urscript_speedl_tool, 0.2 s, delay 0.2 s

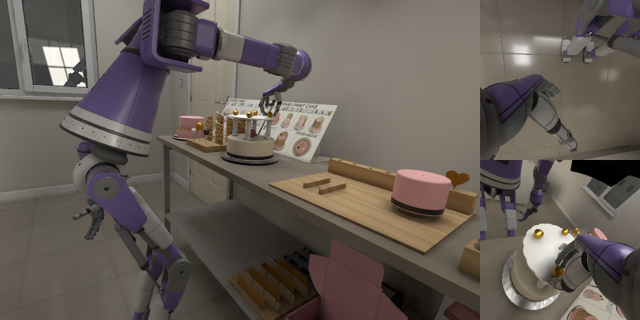R 137 63 1160, -1 100 0, -94 -1 35, 30, tips 15 25 124, 24 69 125, 6 69 125, -10 41 66. L -600 545 940, -22 40 -89, -25 -90 -35, 96, tips 15 12 123, 21 -106 124, 4 -106 125, -13 -107 122. Base. Camera 1079, 1 24 97, 100 -6 0

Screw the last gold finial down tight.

speedl(in_tool([-0.007, 0.002, 0.005, 0.00, 0.00, 0.00]), a=5) # right
rq_move(177) # right
set_thumb([0.000, 0.000, 0.000]) # right
set_index([0.000, 0.000, 0.000]) # right
set_middle([0.000, 0.000, 0.000]) # right
set_ring([0.000, 0.000, 0.000]) # right
speedl(in_tool([0.000, 0.000, 0.000, 0.00, 0.00, 0.00]), a=5) # left
rq_move(0) # left
set_thumb([0.000, 0.000, 0.000]) # left
set_index([0.000, 0.000, 0.000]) # left
set_middle([0.000, 0.000, 0.000]) # left
set_ring([0.000, 0.000, 0.000]) # left
set_base([0.000, 0.000, 0.00])
